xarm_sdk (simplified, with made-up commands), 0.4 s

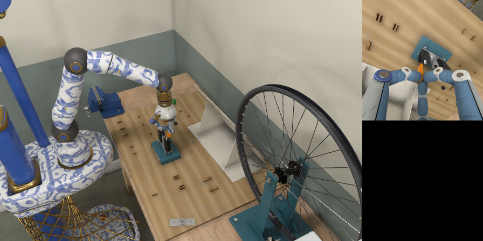R 468 -132 191, 0 0 -100, -1 100 0, 4, tips 0 -11 133, 9 5 132, -8 5 133. Base. Camera 127 -1099 1140, 29 69 -66, 90 -42 -4
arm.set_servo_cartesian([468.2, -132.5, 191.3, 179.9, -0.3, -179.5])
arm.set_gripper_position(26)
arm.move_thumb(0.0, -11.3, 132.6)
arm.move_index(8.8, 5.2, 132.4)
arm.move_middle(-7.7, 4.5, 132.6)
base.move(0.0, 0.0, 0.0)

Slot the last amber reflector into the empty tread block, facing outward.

arm.set_servo_cartesian([464.6, -133.8, 184.2, 179.4, -0.8, -176.4])
arm.set_gripper_position(0)
arm.move_thumb(0.0, -7.2, 130.3)
arm.move_index(5.7, 1.9, 130.0)
arm.move_middle(-6.8, 0.8, 131.2)
base.move(0.0, 0.1, 0.0)
